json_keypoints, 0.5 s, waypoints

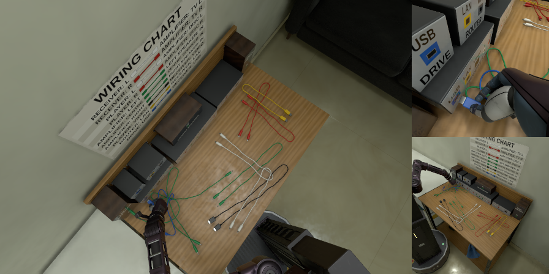R 283 -605 44, 38 -40 -84, -92 -26 -29, 0, tips 14 32 104, 13 51 105, 6 37 53, -8 36 47, -18 35 43. Base. Camera 81 -462 1240, -15 -19 -97, -79 62 0
{"arm": {"points": [237.7, -557.3, 143.9, 292.3, -602.5, 46.6, 273.9, -607.8, 40.8], "thumb": [13.9, 31.9, 104.0], "index": [13.3, 50.7, 105.2], "middle": [5.6, 37.4, 52.7], "ring": [-8.4, 35.8, 46.9], "little": [-18.3, 35.1, 42.6]}, "base": [0.0, 0.0, 0.000]}

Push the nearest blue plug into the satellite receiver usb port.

{"arm": {"points": [219.4, -568.6, 137.5, 291.1, -608.5, 49.3, 274.1, -613.4, 40.0], "thumb": [14.8, 39.7, 101.2], "index": [14.2, 44.6, 103.8], "middle": [5.6, 37.5, 52.7], "ring": [-8.5, 36.0, 46.7], "little": [-18.0, 35.1, 42.5]}}
